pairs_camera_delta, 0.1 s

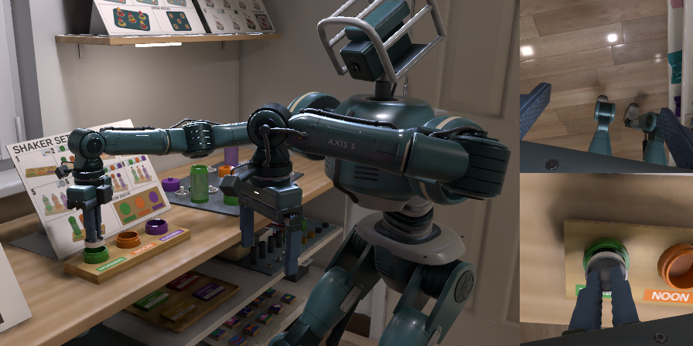R -379 136 1187, -1 96 28, 26 -27 93, 11. L 13 128 841, -1 96 28, -57 -24 79, 110. Base. Camera 558, 1 -96 -28

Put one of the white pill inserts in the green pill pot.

R: position x=+0 y=+7 z=+2 grip=-10 | base forward=+0 left=+0 turn_left=+0.0
